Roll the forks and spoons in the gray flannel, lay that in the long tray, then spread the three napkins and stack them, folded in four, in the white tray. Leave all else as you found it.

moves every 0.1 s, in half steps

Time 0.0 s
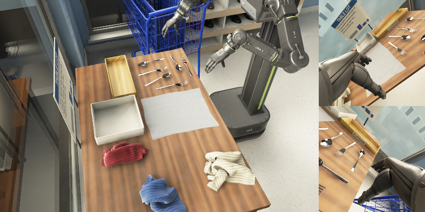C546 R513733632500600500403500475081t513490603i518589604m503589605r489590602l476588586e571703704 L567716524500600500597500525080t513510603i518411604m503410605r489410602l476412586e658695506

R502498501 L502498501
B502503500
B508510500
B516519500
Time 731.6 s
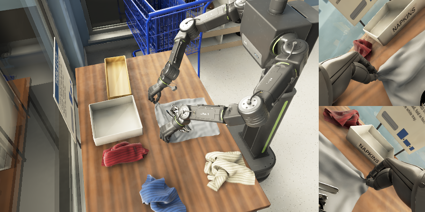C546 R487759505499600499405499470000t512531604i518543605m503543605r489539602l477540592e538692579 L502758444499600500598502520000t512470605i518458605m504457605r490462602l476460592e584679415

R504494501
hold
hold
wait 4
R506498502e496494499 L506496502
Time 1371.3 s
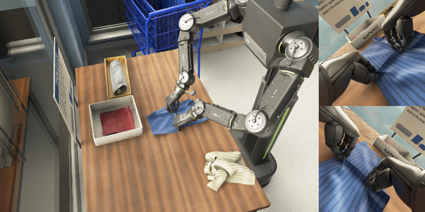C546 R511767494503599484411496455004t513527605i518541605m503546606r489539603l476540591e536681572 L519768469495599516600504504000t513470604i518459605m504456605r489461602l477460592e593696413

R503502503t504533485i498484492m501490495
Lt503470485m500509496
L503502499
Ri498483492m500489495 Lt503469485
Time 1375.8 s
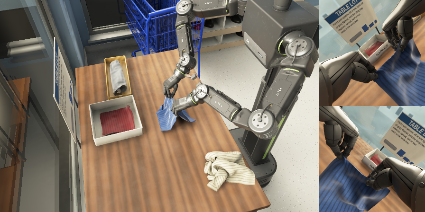C546 R508737493494598480412486455000t512530604i516542605m503543606r489539603l476540591e532665580 L515737468485598514599514503000t513469605i517458606m503457606r489461602l477460592e592685404

R490454499497498509500e497478508 L491454497499500510500
R490454499497500509500 L492454497499500510500
R490454499497500509500 L492454497499500510500
R490454499497500509500 L492454497499502510500
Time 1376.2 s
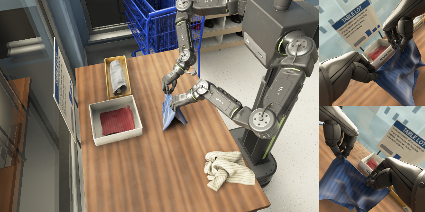C546 R506729492489597478413480455000t512530604i516542605m503543606r489539603l476540591e532661582 L514729468480597513598520503000t513469605i517458606m503457606r489461602l477460592e591682402

R491454497495498509500 L491452497499502510500
R490454499495498509500 L489454496499502510500
R486454497495500509500 L487454495500500511500
R484454498496500511500e497480501 L482456496500500511500
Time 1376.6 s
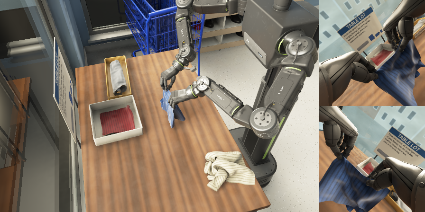C546 R503722492484596476414475456000t512530604i516542605m503543606r489539603l476540591e532659584 L511722467474596513597526502000t513469605i517458606m503457606r489461602l477460592e591680401

R480456497496500511500 L478456496500500513500
R475458498493500513500 L474458495500500513500
R472458496493500513500 L472458494499500515500
R471460498493500513500 L472458496499500515500
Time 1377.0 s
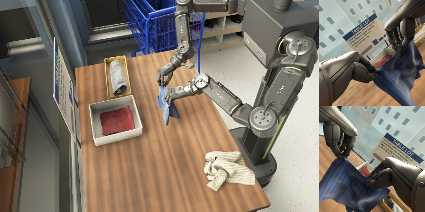C546 R499715491478594473416467456000t512530604i516542605m503543606r489539603l476540591e532656585 L506715466467594513595533502000t513469605i517458606m503457606r489461602l477460592e590679401

R471460498493500513500 L470458496499500515500e489488502
R471458498493500514500 L470458496499500515500e487486502
R470458496493500514500 L470458494498500516500e489488502
R470458496493500514500 L472460494498500516500e490492503
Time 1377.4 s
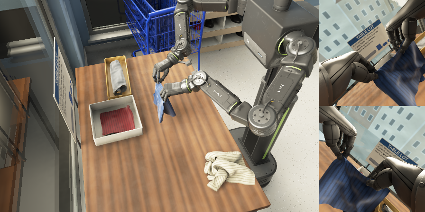C546 R493708490471591469419460458000t512530604i516542605m503543606r489539603l476540591e532655586 L500708466460591512591540502000t513469605i517458606m503457606r489461602l477460592e588677401

R470458496493500513500 L472458496501500515500e490492503
R472458496493500513500 L470458496501500515500e488490504
R472460496493500513500 L470458496501500515500
R473464497493500513500 L472462494499500515500
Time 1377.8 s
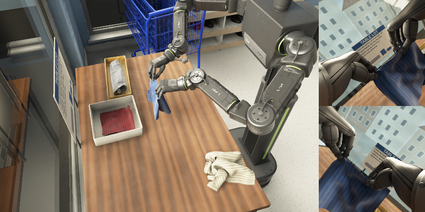C546 R487701490465587466422452459000t512530604i516542605m503543606r489539603l476540591e532653586 L495701465452587513588548502000t513469605i517458605m503457606r489461602l477460592e586675402

R477466498493500513500 L476466496500500513500
R484474498495500509500 L484474498499500510500
R489482500 L490482499
R494490500499500504500
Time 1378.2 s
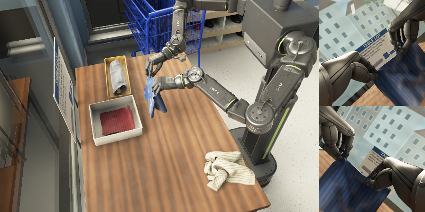C546 R484697489461585464424448461000t512530604i516542605m503543606r489539603l476540591e532653587 L491697464448584512585552502000t513469605i517458605m503457606r489461602l477460592e585675402

hold
hold
L502498501
hold
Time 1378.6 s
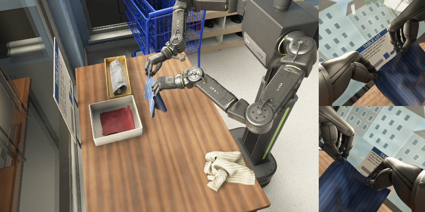C546 R484697489460584464425447461000t512530604i516542605m503543606r489539603l476540591e532653587 L491697464448584512585553502000t513469605i517458605m503457606r489461602l477460592e585674402

hold
hold
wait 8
R504496501e499498497 L503496499e498504499
Re498500499 Le496508499
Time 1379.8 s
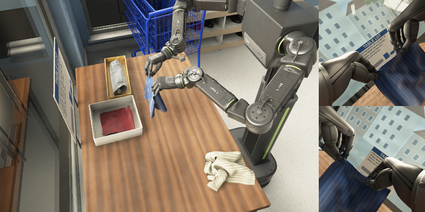C546 R484697489460584464425447461000t512530604i516542605m503543606r489539603l476540591e532653587 L491697464448584512585553502000t513469605i517458605m503457606r489461602l477460592e585675403

Re498504499 Le494512498
R502498501e498510499 Le492514497
Re499514502 Le492516497
Re499516502 Le492518497
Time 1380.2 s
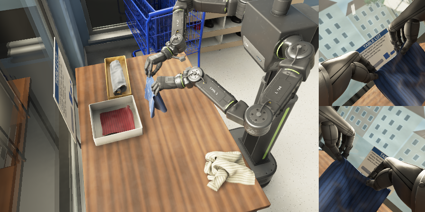C546 R484697489460584464425447461000t512530604i516542605m503543606r489539603l476540591e532654587 L491697464448584512585553502000t513469605i517458605m503457606r489461602l477460592e584677402

Re499516502 Le492520497
Re501518503 Le491520497
Re501520503 Le491524497
Re501522503 Le491524497
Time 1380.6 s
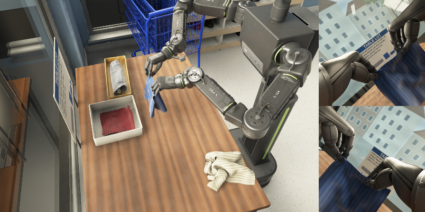C546 R484697489460584464425447461000t512530604i516542605m503543606r489539603l476540591e532657588 L491697464448584512585553502000t513469605i517458605m503457606r489461602l477460592e583680401

Re502520501 Le490524499
Re504520501 Le490524499
Re504522501 Le490526499
Re504524501 Le492526499
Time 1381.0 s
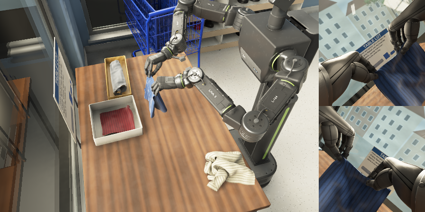C546 R484697489460584464425447461000t512530604i516542605m503543606r489539603l476540591e533660588 L491697464448584512585553502000t513469605i517458605m503457606r489461602l477460592e581684401

Re504522501 Le492524499
Re504522499 Le491524501
Re504524499 Le491524501
R502498501e504524499 Le491526501
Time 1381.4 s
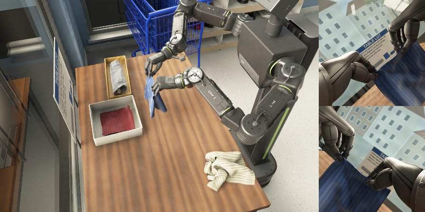C546 R484697489460584464425447461000t512530604i516542605m503543606r489539603l476540591e534664589 L491697464448584512585553502000t513469605i517458605m503457606r489461602l477460592e580688401

Re504522499 Le493522502
R502500501e505518498 L502500501e495520502
Re503514497 Le495516502
hold
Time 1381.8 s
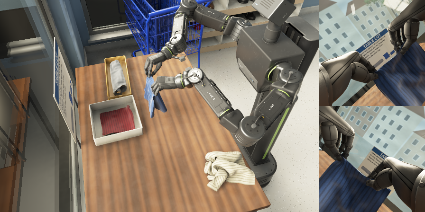C546 R484697489460584464425447461000t512530604i516542605m503543606r489539603l476540591e535667589 L491697464448584512585553502000t513469605i517458605m503457606r489461602l477460592e579692401

Re501510498 Le497508501
L504500501
hold
hold
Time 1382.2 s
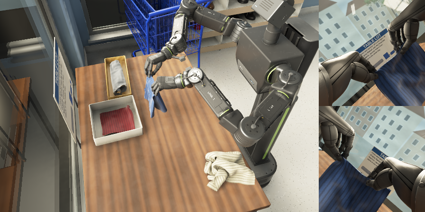C546 R484697489460584464425447461000t512530604i516542605m503543606r489539603l476540591e535668589 L491697464448584512585553502000t513469605i517458605m503457606r489461602l477460592e579693401

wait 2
R504500499 L504500499 B501500500
R509500499 L507500498 B502499500
R514500496 L512500496 B504498500
R518500496 L517500495 B506497499
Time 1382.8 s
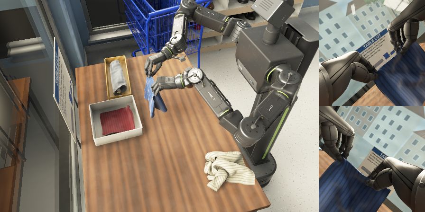C546 R484697489460584464425447461000t512530604i516542605m503543606r489539603l476540591e534668589 L491697464447584512585553502000t513469605i517458605m503457606r489461602l477460592e578693401

R521500495 L523498495 B508496499
R525500494 L528500493 B509495499
R530498492 L532500492 B511494499
R535498491 L535498491 B512494499
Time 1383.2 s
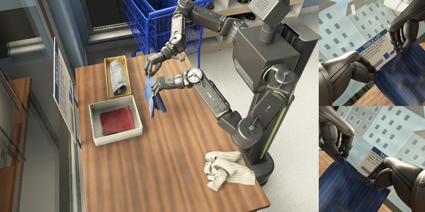C546 R483697489460584464425447461000t512530604i516542605m503543606r489539603l476540591e530668590 L491697464447584512585553502000t513469605i517458605m503457606r489461602l477460592e576693400

R537498490 L537498490500498500500 B513493498
R540500488500498500500 L540498488 B514493498
R542500489e499492491 L544498490 B515492498
R542500489 L544500490 B515492499
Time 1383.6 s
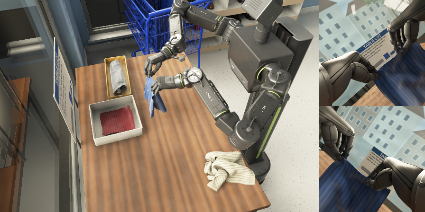C546 R483697489460584464425447461000t512530604i516542605m503543606r489539603l476540591e524668590 L491697465447584512585553502000t513469605i517458605m503457606r489461602l477460592e574693398

R544498490 L544500488 B515492499
R544498490 L544500488500500500500 B515493498
R544498488500498500500 L544498488 B515493498
R540500488 L540498488e527494484 B514493498
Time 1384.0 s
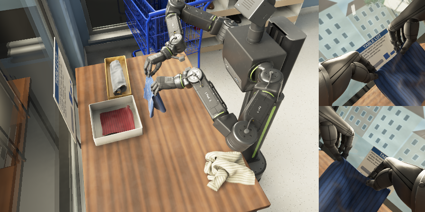C546 R483697489460584464425447461000t512530604i516542605m503543606r489539603l476540591e517667590 L491697464447584512585553502000t513469605i517458605m503457606r489461602l477460592e571694396

R537500489 L537498489e527492484 B513493499
R535498491 L537500491500498500500e523494487 B512494499
R534498492 L534498492e524494485 B511495499
R530498493 L530498493e518496491 B509495499
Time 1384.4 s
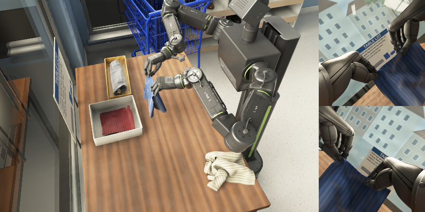C546 R483697489460584463425447461000t512530604i516542605m503543606r489539603l476540591e511666590 L491697464447584512585553502000t513469605i517458605m503457606r489461602l477460592e570693395

R525498494 L523498493 B507496499
R520498496 L520498496 B505497499
L515500499 B504498499
R509500499
